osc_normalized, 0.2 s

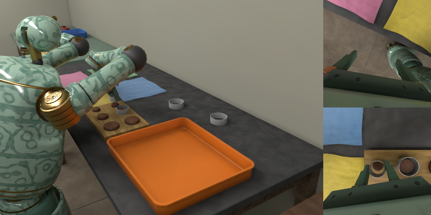R 505 58 69, 34 2 -94, 5 -100 0, 43. L 276 469 133, 0 0 -100, 0 -100 0, 110. Base. Camera -148 -1113 606, 57 71 -41, 77 -64 -4

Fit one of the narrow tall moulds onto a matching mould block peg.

[0.001, 0.000, -0.009, 0.000, 0.000, 0.000, 0.25, 0.000, 0.000, 0.000, 0.000, 0.000, 0.000, -1.00, 0.000, 0.000, 0.000]
